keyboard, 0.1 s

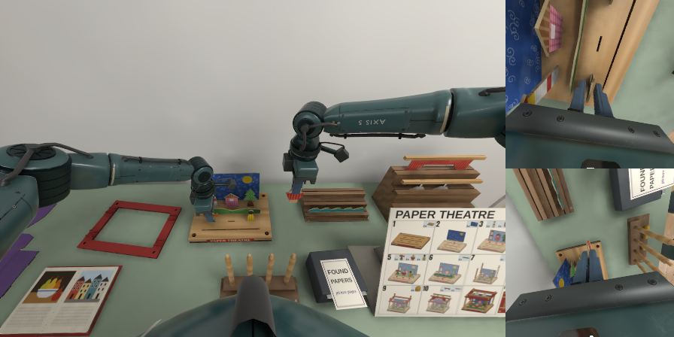R 121 397 367, 0 100 0, 1 0 -100, 2. L -147 562 394, 0 100 0, 3 0 -100, 16. Base. Head 0 41. Camera 626, 0 66 75, 100 0 0

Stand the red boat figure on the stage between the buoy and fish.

R> x2 L> r2
